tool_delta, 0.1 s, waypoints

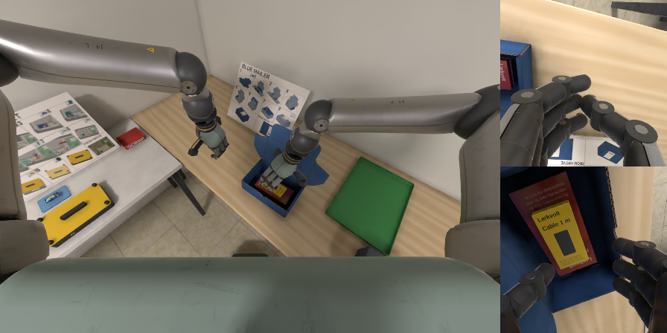R 95 567 317, -23 97 0, -75 -18 -63, 59, tips 0 -39 145, 23 37 146, 0 38 146, -23 38 146. L -128 482 395, -1 99 16, -85 -9 53, 0, tips 0 5 144, 23 -2 145, 0 -8 147, -23 -2 145. Base. Head 0 56. Camera 698, 0 83 56, 100 0 0

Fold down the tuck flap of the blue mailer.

R501505489482483525499t500499500i500500500m500500500r500500500 L478493481500500524500t500498499i500499501m500505499r500498501 B499500500 E496499
